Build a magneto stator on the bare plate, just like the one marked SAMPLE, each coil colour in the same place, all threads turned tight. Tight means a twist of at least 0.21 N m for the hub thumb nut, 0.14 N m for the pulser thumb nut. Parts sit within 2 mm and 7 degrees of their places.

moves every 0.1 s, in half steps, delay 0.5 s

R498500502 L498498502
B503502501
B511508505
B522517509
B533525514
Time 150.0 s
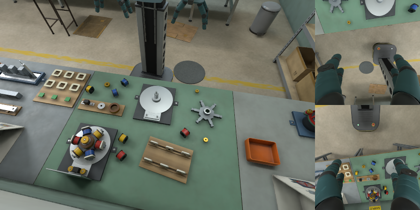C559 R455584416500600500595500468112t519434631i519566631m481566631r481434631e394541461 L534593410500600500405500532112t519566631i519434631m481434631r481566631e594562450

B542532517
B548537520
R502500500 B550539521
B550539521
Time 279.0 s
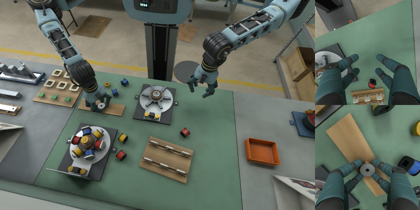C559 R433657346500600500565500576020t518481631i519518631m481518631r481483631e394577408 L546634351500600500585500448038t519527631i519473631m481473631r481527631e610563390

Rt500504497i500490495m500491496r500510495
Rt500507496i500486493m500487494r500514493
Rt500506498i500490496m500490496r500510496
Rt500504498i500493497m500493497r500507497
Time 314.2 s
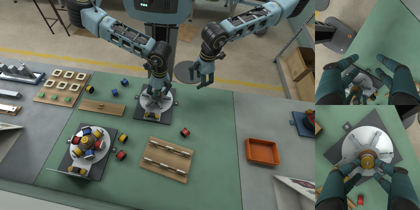C559 R502644353500600500573500568025t519480633i519521632m481518631r481482631e436570388 L547634364500600500541500409038t519527631i519473631m481473631r481527631e615564395

R489498496500566500500m500485491r500515492
R487498495500590500500t500522490
R487498495500596500500i500467482e496496499
R491498494500572500500e498494500
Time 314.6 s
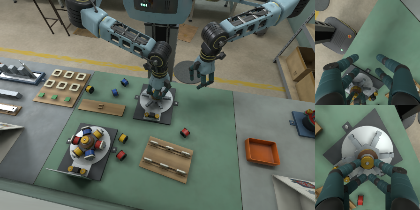C559 R502644353500600500573500568023t518481631i519520631m481505625r481494625e436570388 L547634364500600500541500409038t519527631i519473631m481473631r481527631e615564395

R493498497500542500500t501519492i500471485m500488493r500512493
Rt501520492i500469484m500487492r500514492
Rt501521491i500468482m500485491r500515491
hold
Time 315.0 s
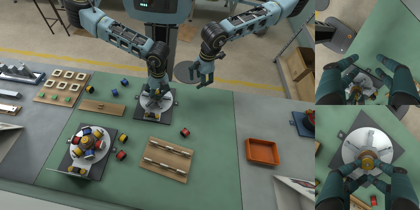C559 R500644353500600500594500533022t518481630i519520631m481505625r481494625e435570388 L547634364500600499541499409038t519527631i519473631m481473631r481527631e615564395

hold
R496498503500516500500
R494498501500528500500
R494498501500528500500
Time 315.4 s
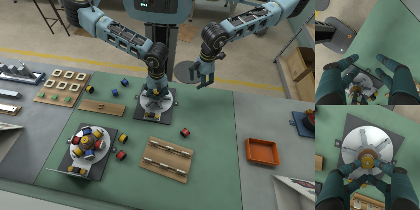C559 R499644352500600500599500516022t518481630i519520631m481505625r481494625e434569388 L547634364500600500541500409038t519527631i519473631m481473631r481527631e615564395

hold
hold
hold
hold
Rt501511496i499482493m500492496r500508496
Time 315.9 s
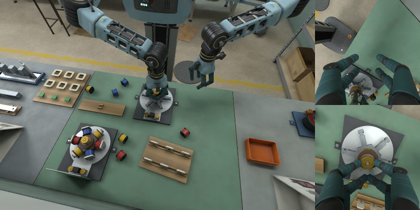C559 R499644352500600500600500506022t518481630i519520631m481505625r481494625e434569388 L547634364500600500541500409038t519527631i519473631m481473631r481527631e615564395

Rt500499500i500499500m500499500r500499500
Rt500498500i500502500m500502500r500498500
Rt500496500i500504500m500504500r500496500
Rt500497500m500504500r500497500
hold
Rm500509503r500492503
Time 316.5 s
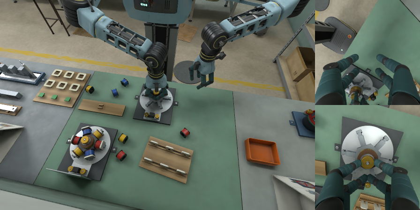C559 R499644352500600500600500503024t518480630i519521631m481506626r481493626e434569388 L547634364500600500541500409038t519527631i519473631m481473631r481527631e615564395

Rt501499501m500512504r500489504
R496486503500502500500m500512504r500489504
R491462504498504500500m500509503r500492503
R467444509496518501500t500498500i500502500m500507501r500493501
